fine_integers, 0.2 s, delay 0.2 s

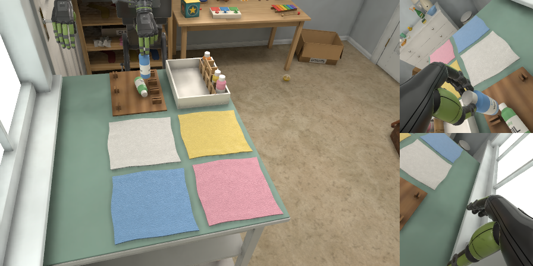R 500 -299 1061, 0 0 -100, 100 0 0, 96, tips 15 -12 123, 21 106 124, 4 106 125, -13 107 122, -28 104 102. L 570 -28 1040, 1 0 -100, -100 -6 -1, 19, tips 15 -29 124, 24 -63 126, 6 -63 124, -10 -43 56, -22 -42 50. Base. Camera 1691 -54 1682, -69 18 -70, 18 98 7
50004,-29873,106146,-22176,-22196,-4,9600,1492,-1206,12305,2112,10565,12424,394,10632,12532,-1256,10668,12163,-2816,10435,10223,56979,-2795,104016,-22876,21444,-85,1860,1463,-2942,12389,2395,-6348,12561,561,-6257,12443,-992,-4339,5558,-2200,-4152,5043,0,0,0

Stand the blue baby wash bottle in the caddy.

49980,-29863,106156,-22181,-22200,-1,9600,1492,-1200,12307,2113,10562,12425,393,10631,12533,-1256,10666,12164,-2816,10434,10224,52789,3768,105125,-22892,21458,-35,395,1675,-4908,11742,2185,-5060,12154,547,-5469,12111,-1003,-4362,5547,-2124,-4070,5115,1,1,-1
